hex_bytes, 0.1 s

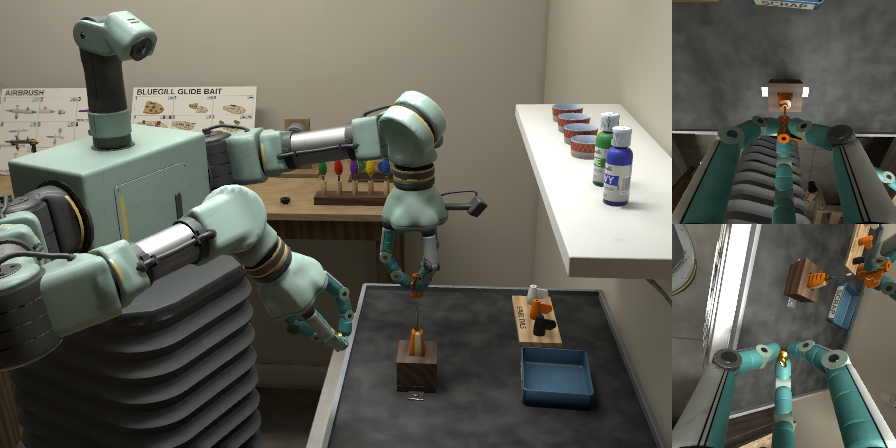R -15 517 961, 52 82 25, 83 -41 -37, 8, tips 0 -14 146, 11 5 146, -10 5 146. L 104 493 1083, 3 100 0, 39 -1 -92, 11, tips 0 14 146, 12 -7 146, -11 -6 146. Base. Camera 667, -1 35 94, 100 3 0

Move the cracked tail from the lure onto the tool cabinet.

800800800800800800FFF80080080080080080080080080085579D8027A3884887FFF800800800800800800800800800800800800
